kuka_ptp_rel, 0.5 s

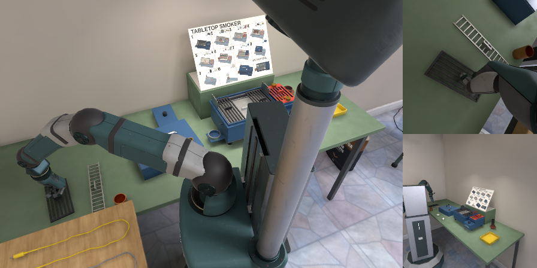R joints 18 66 63 51 145, 692 -200 72, 58 17 -80, -76 -23 -61, 0, tips 46 63 109, 20 47 121, 5 41 112. Torso joints 650. Base. Camera 100 440 960, -3 -72 -69, -100 7 -3

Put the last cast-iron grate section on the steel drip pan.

PTP_REL {A1 -0.01, A2 2.41, A3 -1.92, A4 0.01, A5 0.87}
